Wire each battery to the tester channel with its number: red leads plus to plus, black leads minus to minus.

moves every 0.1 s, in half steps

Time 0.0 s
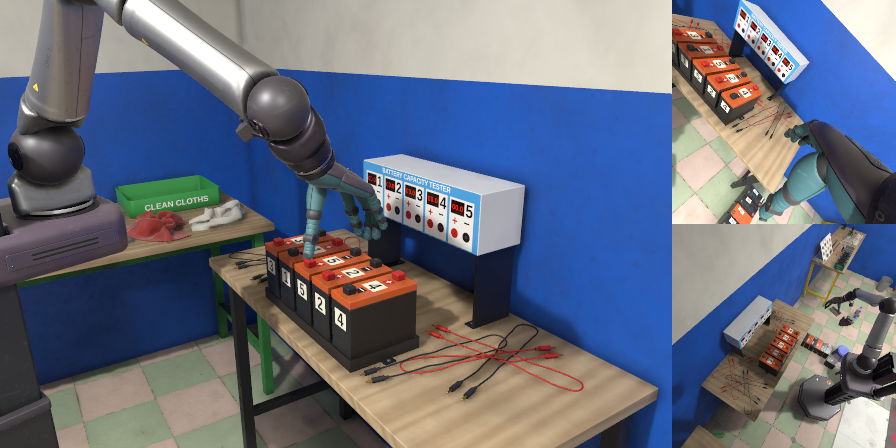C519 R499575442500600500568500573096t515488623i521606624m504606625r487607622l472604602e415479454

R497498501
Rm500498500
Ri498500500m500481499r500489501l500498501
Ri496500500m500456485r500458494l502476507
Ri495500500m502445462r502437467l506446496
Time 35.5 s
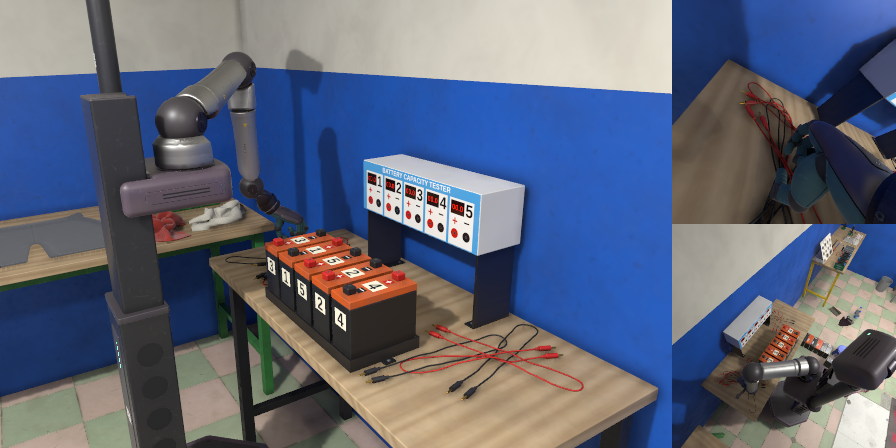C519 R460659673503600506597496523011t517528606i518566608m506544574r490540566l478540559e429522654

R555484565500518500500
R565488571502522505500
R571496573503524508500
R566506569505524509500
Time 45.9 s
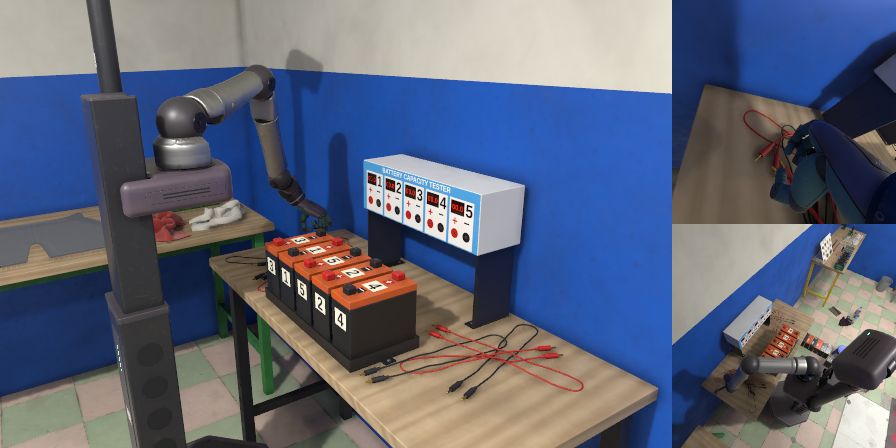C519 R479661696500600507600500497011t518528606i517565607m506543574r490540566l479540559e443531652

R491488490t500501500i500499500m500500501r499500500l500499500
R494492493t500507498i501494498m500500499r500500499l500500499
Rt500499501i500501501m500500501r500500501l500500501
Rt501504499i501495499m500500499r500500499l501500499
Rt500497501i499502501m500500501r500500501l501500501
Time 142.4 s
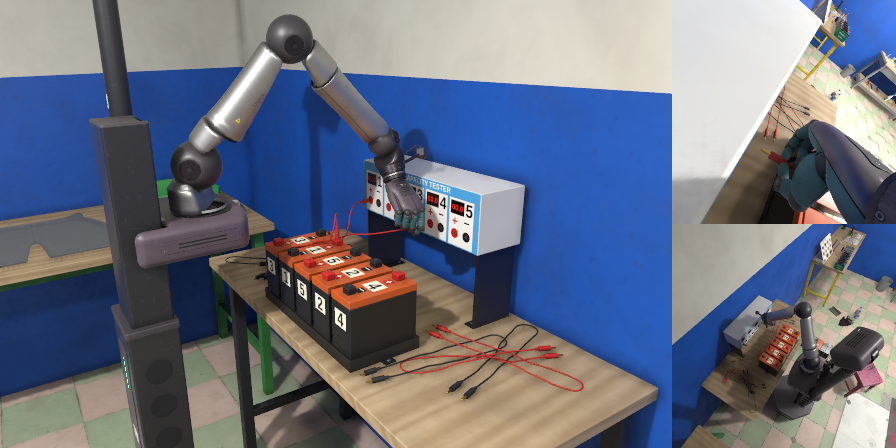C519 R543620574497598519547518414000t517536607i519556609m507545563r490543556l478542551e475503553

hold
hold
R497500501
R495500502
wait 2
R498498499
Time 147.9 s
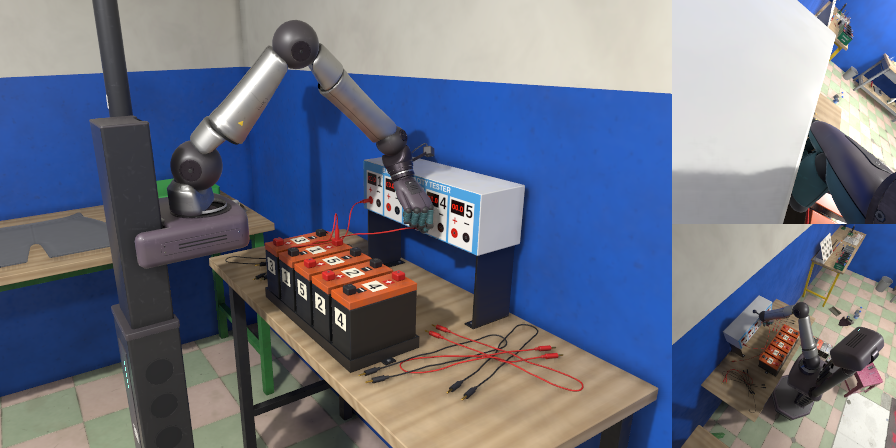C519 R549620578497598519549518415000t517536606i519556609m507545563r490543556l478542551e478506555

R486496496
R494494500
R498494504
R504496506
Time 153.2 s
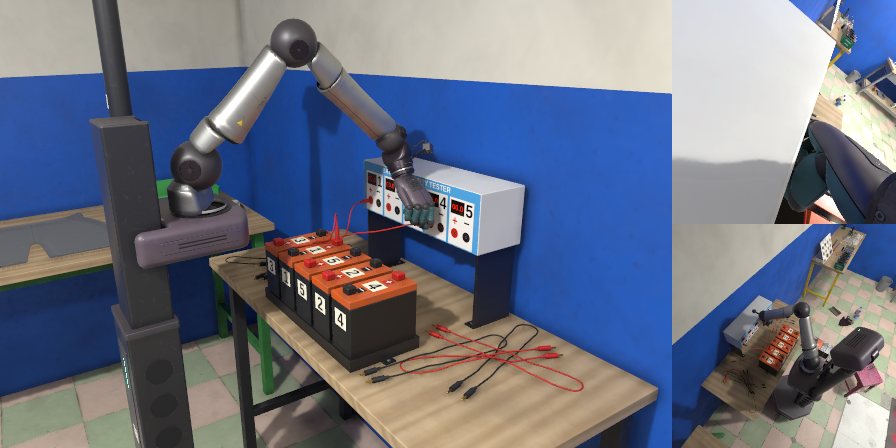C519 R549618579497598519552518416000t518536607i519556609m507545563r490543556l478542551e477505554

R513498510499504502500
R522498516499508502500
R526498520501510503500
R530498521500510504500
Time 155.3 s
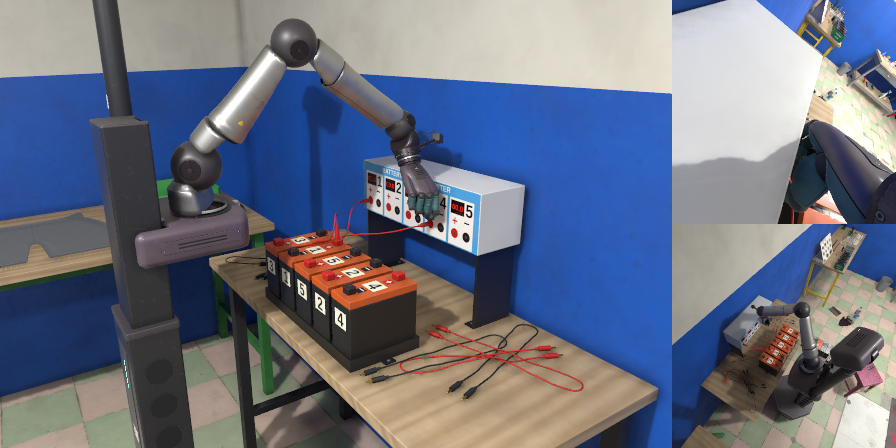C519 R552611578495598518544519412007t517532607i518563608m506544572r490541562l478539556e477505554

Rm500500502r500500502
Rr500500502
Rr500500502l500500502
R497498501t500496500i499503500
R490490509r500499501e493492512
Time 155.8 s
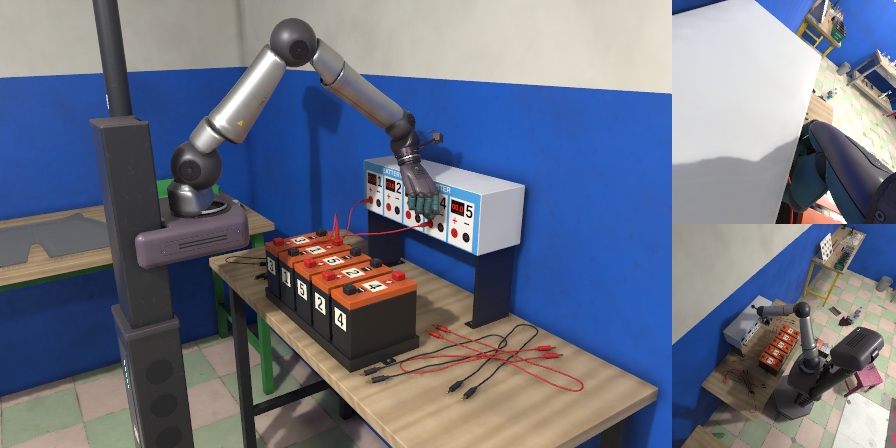C519 R552610578495598518544519412009t517530606i517564608m506544574r490541565l478539559e477505554

R478482521497500497500t500497500r500499501
R458476543495494496500
R438474565492488492500
R417474589489482489500
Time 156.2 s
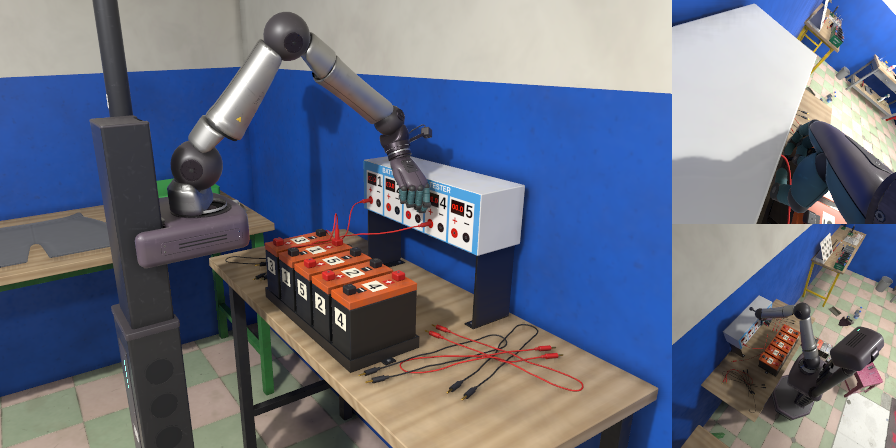C519 R546607585497599516547515413012t517528606i517566608m506544574r490540566l478539559e473501557

R401476606488476486500
R391480614487472484500
R387484619489470485500
R386490621489468485500
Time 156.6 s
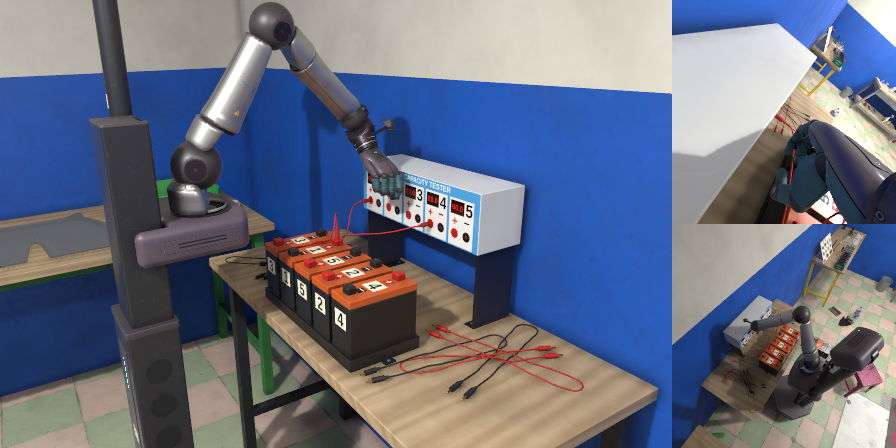C519 R529604602503599510560506420012t517528606i517566608m506544574r490540566l478539559e465496565

R387496624490466483500
R389504624488466482500
R391510625489464480500
R395518625491462481500
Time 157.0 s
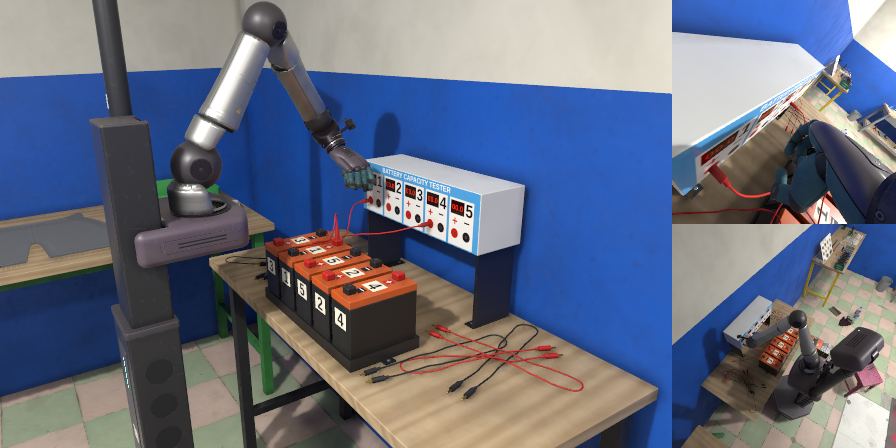C519 R513605621512599505574494433012t517528606i517566608m506544574r490540566l478539559e460495575

R399526627493460482500
R408538626494458482500
R418548628495456485500
R436564625497454488500
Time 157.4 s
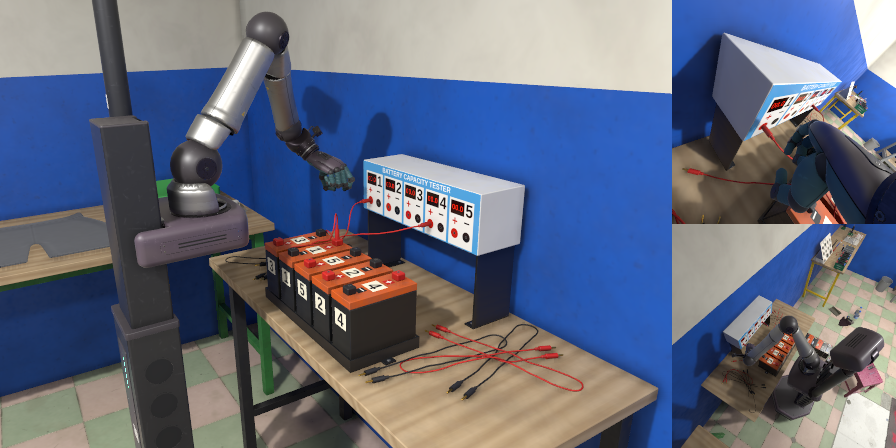C519 R499611642520598505586485451012t517528606i517566608m506544574r490540566l478539559e460499588

R455580622497452492500
R484598610498452499500
R510612600498452506500
R539622582499456513500
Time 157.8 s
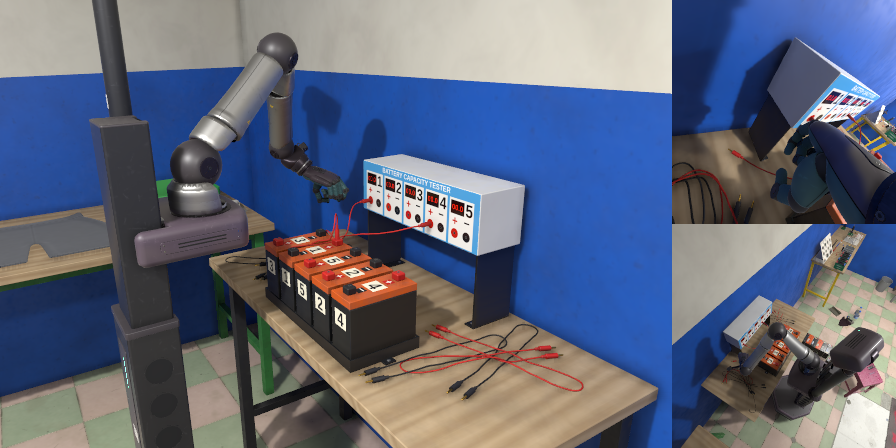C519 R495624657520598507594483472012t517528606i517566608m506544574r490540566l478539559e464511602

R564626564499462517500
R585626545499470519500
R600624531498476521500
R603616518497484518500
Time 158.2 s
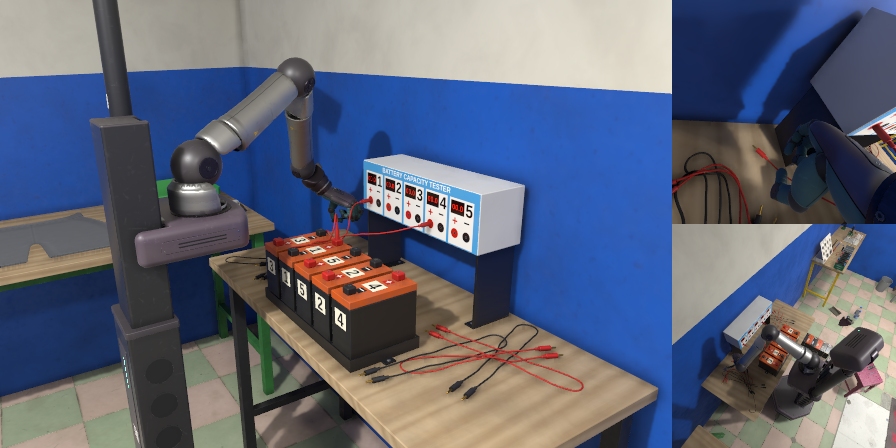C519 R507646668508599508599493491012t517528606i517566608m506544574r490540566l478539559e474526608

R599604507497492516500
R582584500499496513500
R563566494
R539542495500500504500
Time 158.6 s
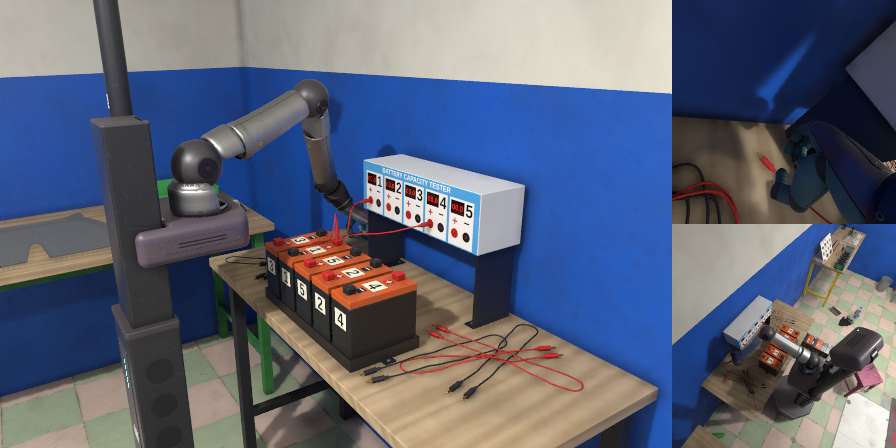C519 R519659669501600507600500494012t517528606i517566608m506544574r490540566l478539559e482539608

R521524496
hold
hold
hold
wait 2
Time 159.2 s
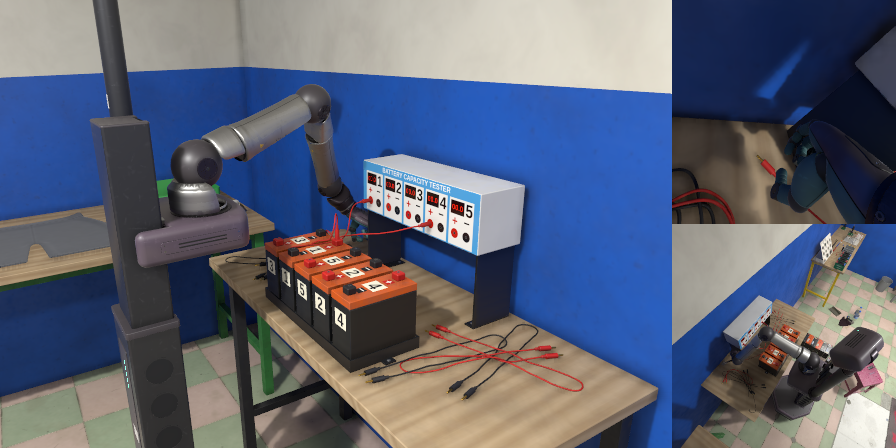C519 R521662669500600507600500494012t517528606i517566608m506544574r490540566l478539559e483542608

hold
R500498496
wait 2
R500500496500502500500
R500504496500506500500
R500510496500510500500
R499512497500512500500
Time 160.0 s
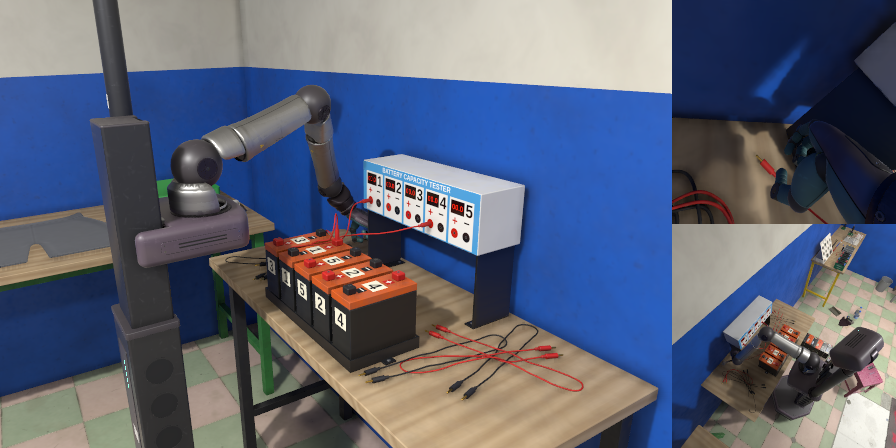C519 R522662668500600506600500492012t517528606i517566608m506544574r490540566l478539559e483543608

R499514497500514500500
R500514496500514500500
R500516496500514500500
R500514496502514501500
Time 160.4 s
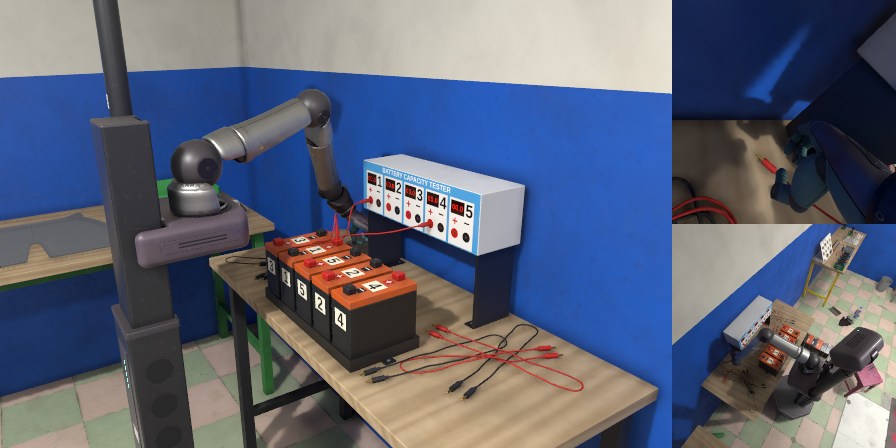C519 R522665668501600506599500484012t517528606i517566608m506544574r490540566l478539559e483546610

R500514496500514500500
R500514496500514500500
R497516497500512500500
R499514497501512498500
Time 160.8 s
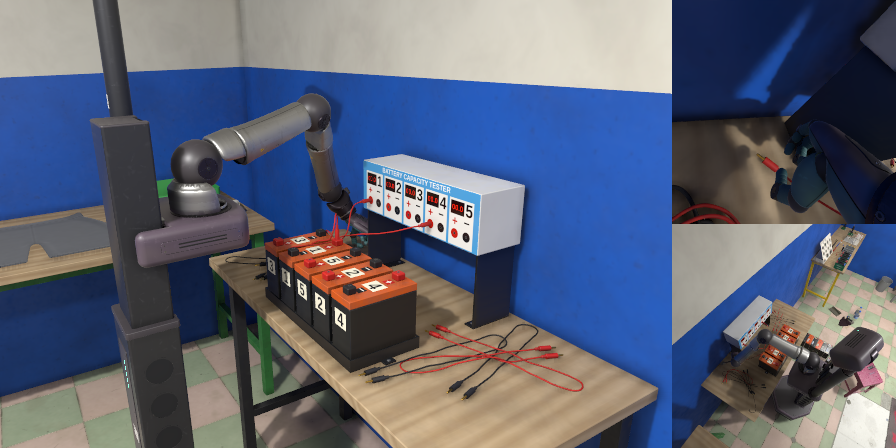C519 R522667668501600506597501477012t517528606i517566608m506544574r490540566l478539559e483549611

R499514497501510498500
R500514496500510500500
R500514496500508500500
R502514496500508500500
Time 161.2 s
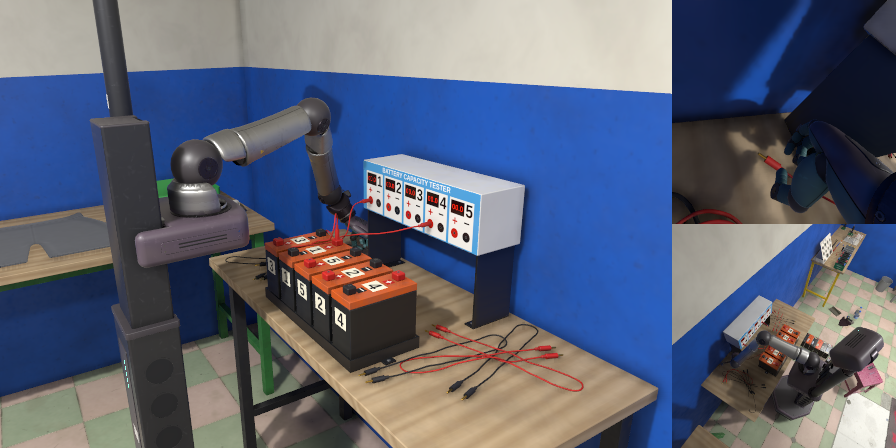C519 R522670668502600506596500471012t517528606i517566608m506544574r490540566l478539559e483551613

R499514497500508500500
R499516497500508500500
R499514497500508500500
R499514497
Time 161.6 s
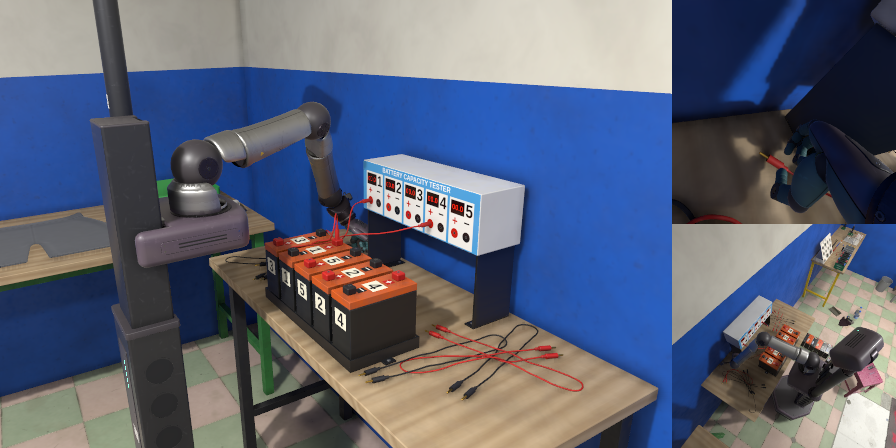C519 R522672668502600506595500468012t517528606i517566608m506544574r490540566l478539559e483554614

R499514497502504501500
R499514497
R501514498
R501514498
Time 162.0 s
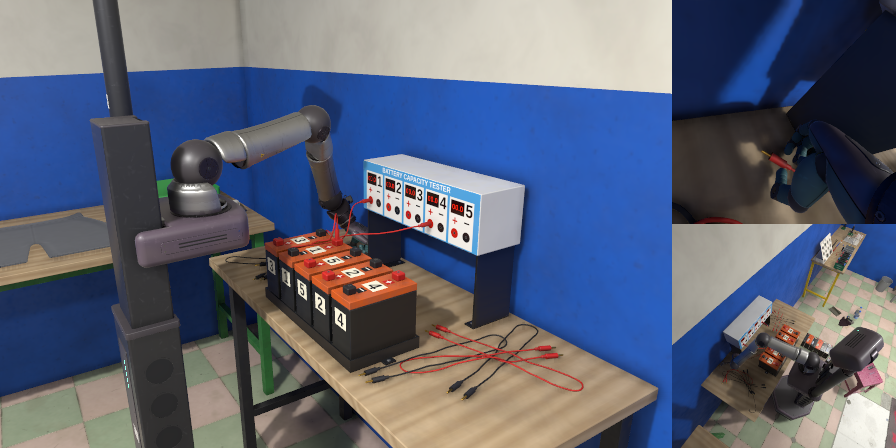C519 R522675668502600507594501466012t517528606i517566608m506544574r490540566l478539559e483556614

R499514497
hold
hold
hold
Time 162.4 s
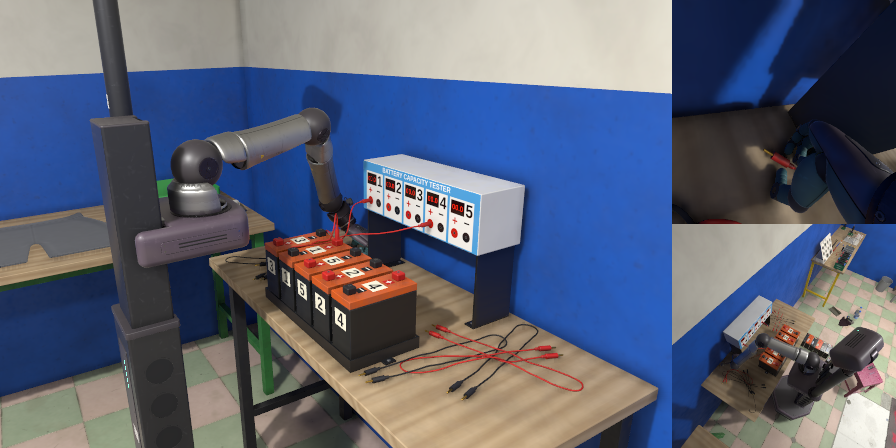C519 R522676668502600507594501466012t517528606i517566608m506544574r490540566l478539559e483558614

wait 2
Rt500505500i501495500
hold
Ri500495500
Ri500495500
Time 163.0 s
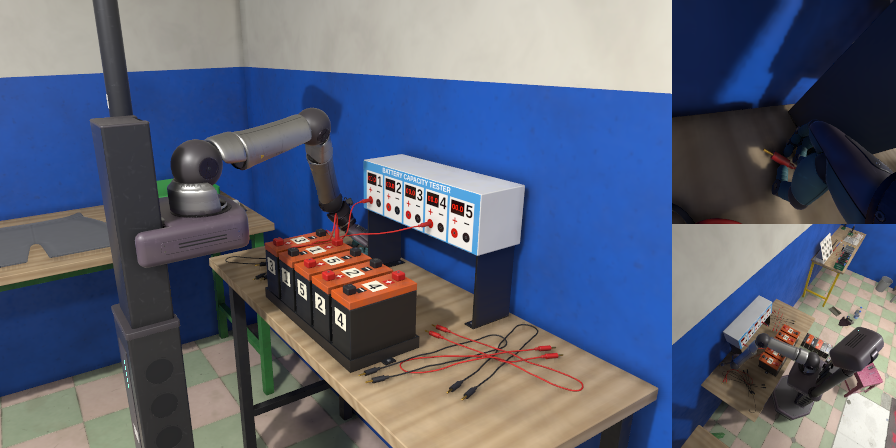C519 R522677667502600507594501466004t517533607i518561608m506544574r490540566l478539559e483558614

Rt500501500i500495500
Rt500501500i500495500
Rt500503500i500499500
Rt501507496i501492496m500500499r500500499l500500499
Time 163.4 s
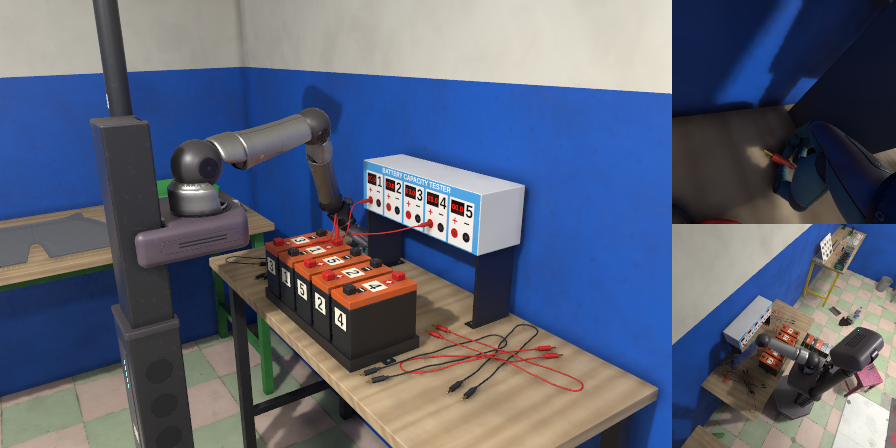C519 R522677667502600507594501466002t517534607i518558608m506544574r490540566l478539559e483558614

Rt502517490i503484490m500500497r500500497l501500497
Rt503522484i505478483
Rt503521486i505480485m500500497r500500497l501501497
Rt504522486i505478484m500500497r500500497l501501497
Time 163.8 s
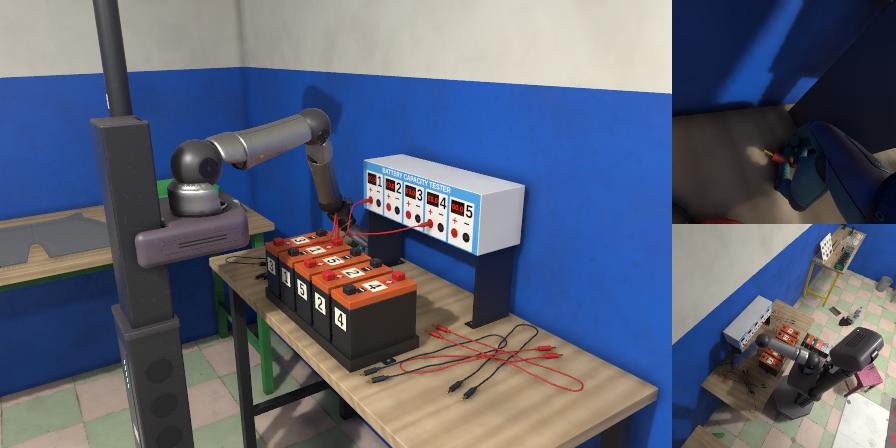C519 R522677668502600507594501466000t517537605i519556607m506544570r490540563l479539556e483558614

Ri505478484m500500497r500500497
Rm500500497r500500497l500500498
Rm500500497r500500497l500500498
hold
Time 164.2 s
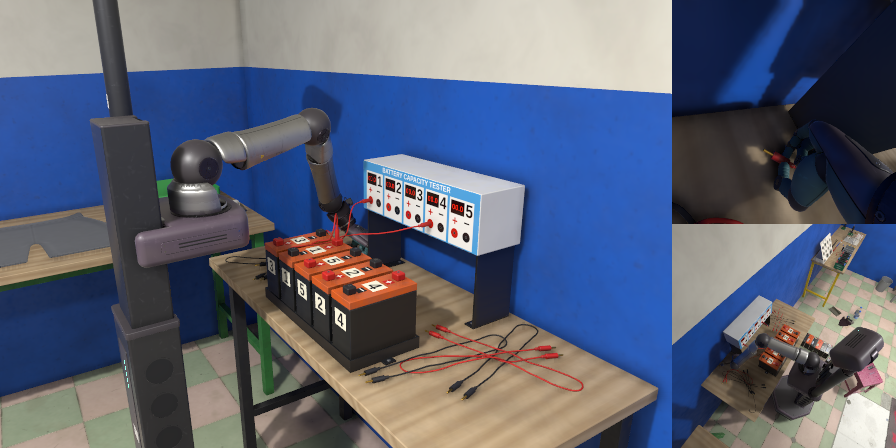C519 R522677668502600507594501466000t518537605i519556607m506544566r490540559l479540553e483558614

Rm500500497r500501498l500501498
R499494497
R499484497
R498462499498500499500m500501498r499501499l500501499
R497436501496500500500
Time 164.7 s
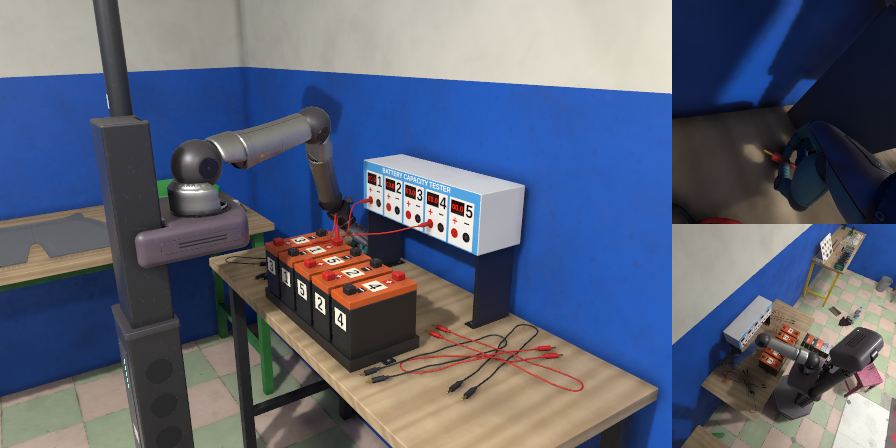C519 R522675668502600507594500466000t518537605i519556607m506544564r490541557l479541551e483556614

R488406503491500501500
R476376510485500500500i505477483r500501499
R460356511479496498500
R448344515474490494500
